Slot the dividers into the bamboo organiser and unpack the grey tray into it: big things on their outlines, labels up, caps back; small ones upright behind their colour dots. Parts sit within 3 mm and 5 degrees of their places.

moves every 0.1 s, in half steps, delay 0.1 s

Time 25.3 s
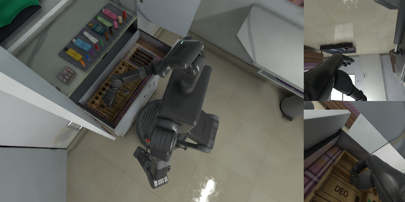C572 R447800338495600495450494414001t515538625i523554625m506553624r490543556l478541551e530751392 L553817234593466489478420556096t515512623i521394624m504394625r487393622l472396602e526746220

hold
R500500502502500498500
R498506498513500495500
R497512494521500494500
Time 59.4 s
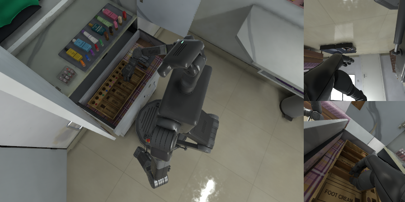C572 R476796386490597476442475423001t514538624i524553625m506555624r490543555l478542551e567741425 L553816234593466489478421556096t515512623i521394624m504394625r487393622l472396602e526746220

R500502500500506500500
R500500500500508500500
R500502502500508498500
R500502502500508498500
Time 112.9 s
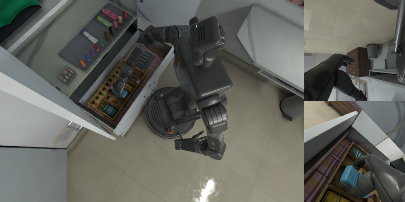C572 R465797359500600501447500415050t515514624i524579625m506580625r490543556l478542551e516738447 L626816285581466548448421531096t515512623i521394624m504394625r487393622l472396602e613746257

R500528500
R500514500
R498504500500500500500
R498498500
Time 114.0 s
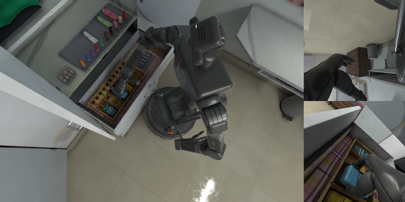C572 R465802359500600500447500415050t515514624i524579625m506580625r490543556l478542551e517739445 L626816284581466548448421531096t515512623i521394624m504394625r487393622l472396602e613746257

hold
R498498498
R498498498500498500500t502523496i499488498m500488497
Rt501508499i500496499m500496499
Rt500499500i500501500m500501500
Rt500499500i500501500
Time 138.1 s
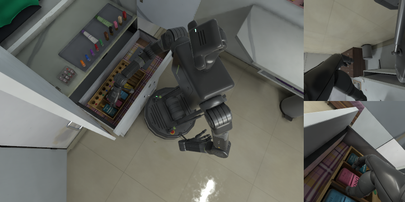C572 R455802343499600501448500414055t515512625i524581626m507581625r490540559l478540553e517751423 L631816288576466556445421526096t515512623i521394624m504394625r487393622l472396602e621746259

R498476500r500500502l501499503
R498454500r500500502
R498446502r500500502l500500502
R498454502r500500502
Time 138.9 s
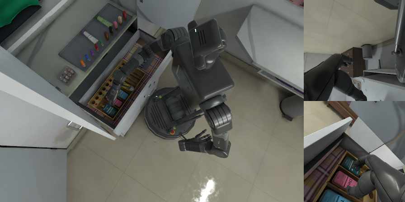C572 R455791344499600501448500414054t515513625i523581625m507581625r490540566l479539559e515749425 L631816288576466556445421526096t515512623i521394624m504394625r487393622l472396602e621746259

hold
Rt500497501i499504501m499495498
Rt500490501i497512501m498482489
Rt500482500i494518500m499469471
Rt500480498i494516498m501470458
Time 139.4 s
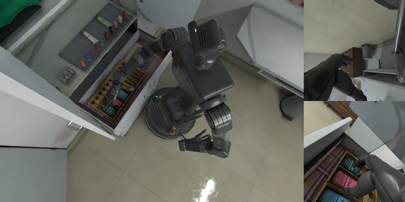C572 R455791344499600501448500414060t515502626i520594627m504561612r490540566l479539560e515749425 L631816288576466556445421526096t515512623i521394624m504394625r487393622l472396602e621746259

Rt500486497i495512497m502484465
Rm501494480
Rm500499492
hold
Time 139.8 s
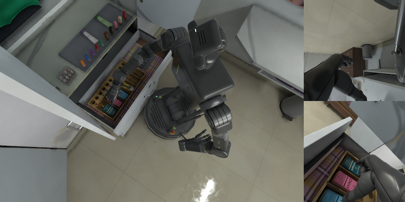C572 R455791344499600501448500414071t515488623i515605624m506544576r490540566l479539560e515749425 L631816288576466556445421526096t515512623i521394624m504394625r487393622l472396602e621746259

hold
hold
R494482516t501509502i500497501
R487462533500502502500t501514502i500492502
R481444550502502504500t500516501i500489501e494480536
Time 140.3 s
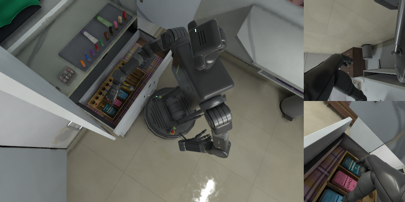C572 R455790345499600501448500414069t515490623i515605624m506544575r490540566l479539560e514749426 L631817288576466556445421526096t515512623i521394624m504394625r487393622l472396602e621746259

R478434560504502504500t500512500i500488500
R473424566503502506500t500511500i500489500
R473424566503502506500t500513500i500487500
R475426566504502504500t500508500i500487500
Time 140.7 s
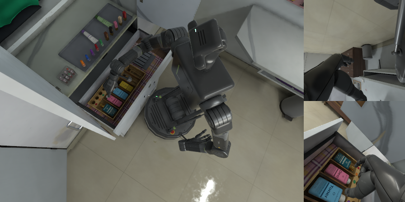C572 R450776357495600503447499415044t515508624i515590625m506544575r490540566l479539560e512743435 L631816288576466556445421526096t515512623i521394624m504394625r487393622l472396602e621746259

R475426566502504504500t500505500i500488500
R473424568501504506500t500502500i500495500
R473422568503502506500i500496500
R475426564504502504500t500503500
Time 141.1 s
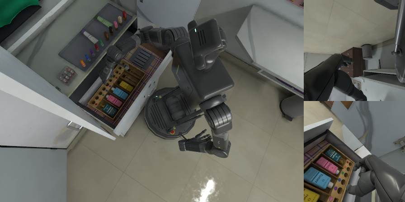C572 R444758373490599504445498417028t515517625i515575625m506544575r490540566l479539560e509731448 L631816288576466556445421526096t515512623i521394624m504394625r487393622l472396602e621746259

R476432560504502504500t500502500i500497500e495462532
R479444548504502504500t501510498i501490498m500500498r500500498l500500498
R485460533t500502500i500498500m500500499r500501500l501500500
R492480515i499502500m500500501r500500501l500500501
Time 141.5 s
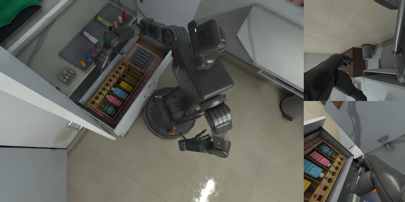C572 R439745385486599507444498417018t516523624i516568624m506544573r490540565l479539559e508724454 L631816288576466556445421526096t515512623i521394624m504394625r487393622l472396602e621746259

R497494506500502500500i499505501m500500501r500500501
R498500500
hold
B500500501
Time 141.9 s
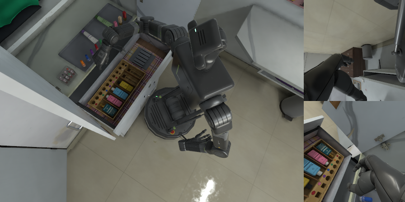C572 R439743386486599507443497418022t515521625i515573625m506544574r490540566l478539560e508724454 L631816288576466556445421526096t515512623i521394624m504394625r487393622l472396602e621746259

B499499511
B497498525
B496498533
B497498528
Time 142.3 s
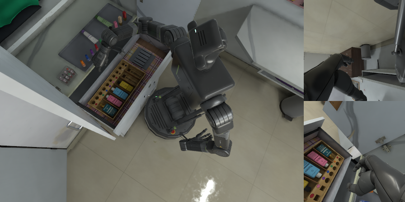C572 R437743380486599506447498415023t515521625i515573625m506544574r490540566l478539560e502724451 L635816291573466559444421523096t515512623i521394624m504394625r487393622l472396602e627746263

hold
hold
hold
hold
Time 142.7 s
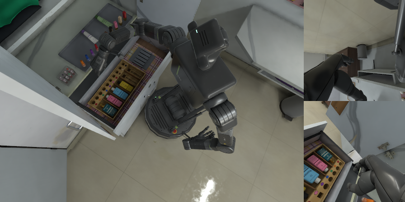C572 R437743376486599506450498413023t515521625i515573625m506544574r490540566l478539560e500724449 L637816294571466562443421521096t515512623i521394624m504394625r487393622l472396602e629746265

hold
hold
R488500523502502502500
R475502550502502504500
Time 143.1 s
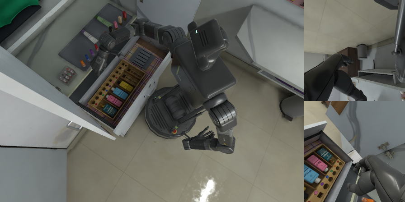C572 R436743376485599505450497413023t515521625i515573625m506544574r490540566l478539560e500724449 L637816294571466562443421521096t515512623i521394624m504394625r487393622l472396602e629746265

R464504575503502508500
R457504590503504510500
R452504600505504511500e530494521
R452504600505504511500
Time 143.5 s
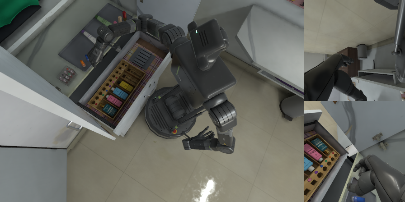C572 R428744393480598507448496415023t515521625i515573625m506544574r490540566l478539560e506721455 L637816294571466562443421521096t515512623i521394624m504394625r487393622l472396602e629746265

R450506599505504511500
R450506599505506511500
R452504600505506511500
R452504598505504511500
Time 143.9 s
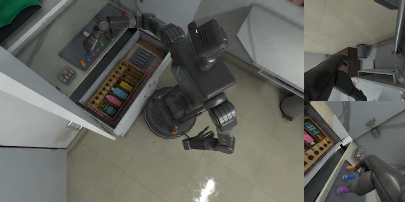C572 R417745415472596511446494416023t515521625i515573625m506544574r490540566l478539560e510720458 L637816294571466562443421521096t515512623i521394624m504394625r487393622l472396602e629746265

R452504600505504511500
R452504598505504511500
R452510598505506511500
R452516598505506511500
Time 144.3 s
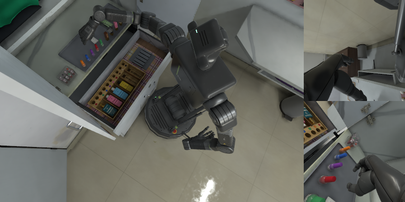C572 R405747439465592515443491418023t515521625i515573625m506544574r490540566l478539560e508718458 L637816294571466562443421521096t515512623i521394624m504394625r487393622l472396602e629746265

R454524596505504511500
R454530594507504511500
R455538592507504511500
R457540586505504511500
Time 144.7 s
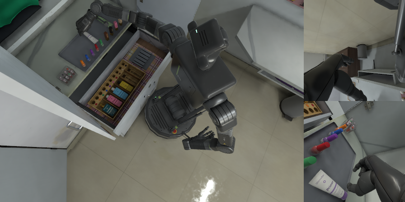C572 R395753460459589518442490419023t515521625i515573625m506544574r490540566l478539560e501716455 L637816294571466562443421521096t515512623i521394624m504394625r487393622l472396602e629746265

R467534567503504508500
R477524546
R488510523504502502500
hold
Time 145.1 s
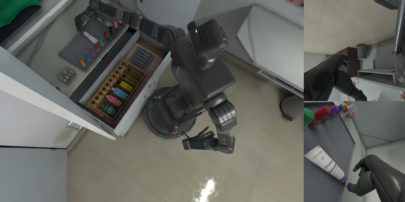C572 R389759470455587520441488420023t515521625i515573625m506544574r490540566l478539560e493714450 L637816294571466562443421521096t515512623i521394624m504394625r487393622l472396602e629746265

hold
hold
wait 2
R500498496
R501498494
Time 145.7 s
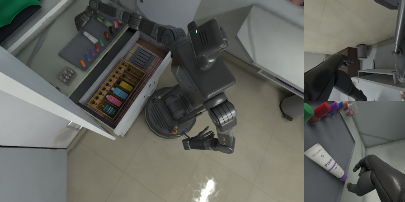C572 R389759471455587521440489420023t515521625i515573625m506544574r490540566l478539560e492714450 L637816294571466562443421521096t515512623i521394624m504394625r487393622l472396602e629746265

hold
hold
hold
R500516496t500502500i500499500
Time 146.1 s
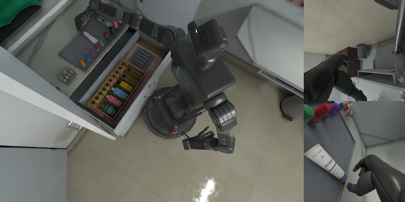C572 R389759470455587521440489420023t515521625i515573625m506544574r490540566l478539560e492714450 L637816294571466562443421521096t515512623i521394624m504394625r487393622l472396602e629746265

R502532496t500508499i500493499m500500499r500500499l501500499
R500538496t500503500i500498500m500499500r499500500l501500500
R500534498t500505499i500496499m500499500r500500499
R500520498t500510498i501490498m500500498r500500498l500500498
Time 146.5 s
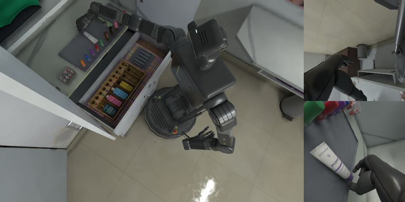C572 R390766470455587521440488420015t515526624i515569625m506543574r490540566l479539560e491716447 L637816294571466562443421521096t515512623i521394624m504394625r487393622l472396602e629746265

R500504498t500499500i500500501m500501500r501500500l500499500
Rt500496501r500500501
Rt500501500i500499500l500500501
Rt501513497i502487496m500500499r500500498l500501498
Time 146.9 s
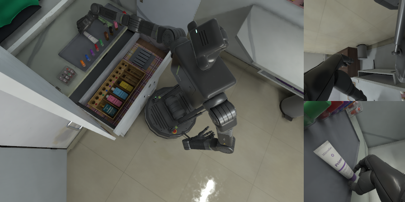C572 R390767470455587521440488420015t515526624i515569626m506544574r490540566l479538560e491716447 L637816294571466562443421521096t515512623i521394624m504394625r487393622l472396602e629746265

Rt502523493i503477492m500500497r500500497l501500497
Rt500502500i500497500m500500501r500500501l500500501
Rt501511497i501489497m500500499r500501500l500501500
Rt502521493i503480493m500500497r500500498l500501498
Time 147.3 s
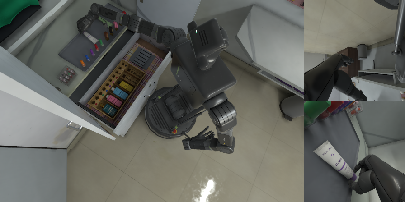C572 R390767470455587521440488420010t515529624i516565625m506544573r490540565l479539559e491716447 L637816294571466562443421521096t515512623i521394624m504394625r487393622l472396602e629746265

Rt502524492i503477492m500500497
Rt502524492m500500497r500500497
Ri504477492m500500497r500500497l501501498
Rm500500497l501501498
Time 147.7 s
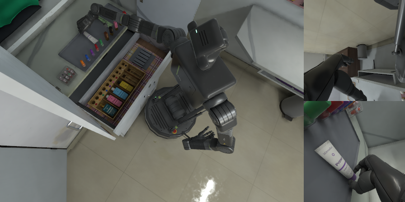C572 R390767470455587521440488420009t515530624i515564625m507544568r490540561l479540555e491716447 L637816294571466562443421521096t515512623i521394624m504394625r487393622l472396602e629746265

Ri504477491m500500497r500500497l500501498
R498494498
R498472498m500500497r500501497l500500498
R500446498
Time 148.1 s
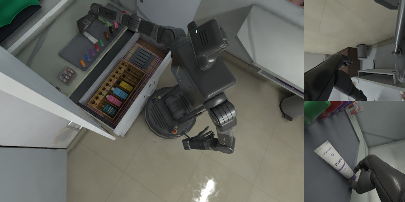C572 R389765470455587521440488421009t515530624i515564625m507544565r491541558l479541553e491716448 L637816294571466562443421521096t515512623i521394624m504394625r487393622l472396602e629746265

R504418496m500501498l500501498
R509398491r499501499
R516390485
R524392480
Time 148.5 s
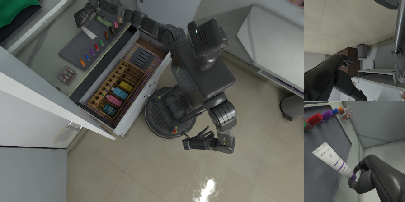C572 R391746469455587521440489421009t515530624i515564625m507545563r490542556l478542551e497712455 L637816294571466562443421521096t515512623i521394624m504394625r487393622l472396602e629746265

R528394479r500502499
R535402473502498500500
R552428459
R574462447502496498500
